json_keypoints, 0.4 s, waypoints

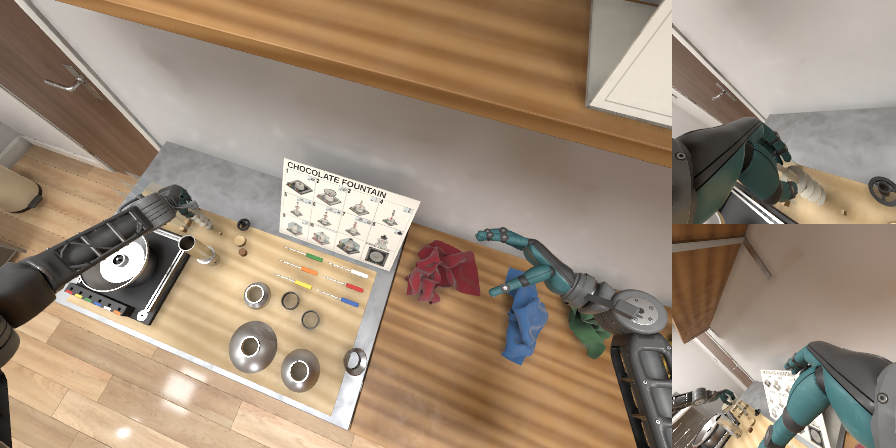R 357 -309 424, -1 94 -34, 100 1 1, 96, tips 15 -12 123, 21 106 124, 4 106 125, -13 107 122. L 589 454 187, 0 -1 -100, -91 -42 0, 28, tips 15 -25 124, 24 -68 125, 6 -68 125, -10 -40 66. Base. Head 0 68. Camera 217 0 984, 37 0 -93, 0 -100 0
{"right": {"points": [358.0, -421.5, 465.4, 299.0, -309.6, 423.6, 415.0, -308.0, 425.1], "thumb": [15.0, -12.0, 123.1], "index": [21.1, 105.6, 124.2], "middle": [4.0, 106.3, 125.3], "ring": [-12.5, 106.7, 121.6]}, "left": {"points": [588.5, 455.0, 306.6, 567.2, 444.2, 186.6, 610.8, 464.6, 186.7], "thumb": [15.1, -25.2, 124.3], "index": [23.6, -68.2, 125.2], "middle": [6.5, -68.5, 125.3], "ring": [-9.9, -40.4, 66.0]}, "base": [0.0, 0.0, 0.000], "head": [-0.002, 1.190]}

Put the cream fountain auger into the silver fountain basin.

{"right": {"points": [358.3, -421.8, 465.5, 299.3, -309.8, 423.8, 415.3, -308.2, 425.3], "thumb": [14.9, -12.0, 123.1]}, "left": {"points": [589.1, 454.6, 306.8, 572.1, 445.8, 186.8, 607.4, 462.3, 186.9], "thumb": [15.1, -30.2, 124.3], "index": [23.6, -64.2, 125.2], "middle": [6.5, -63.5, 125.3], "ring": [-9.9, -40.4, 66.8]}, "base": [0.0, 0.1, 0.000], "head": [-0.005, 1.190]}
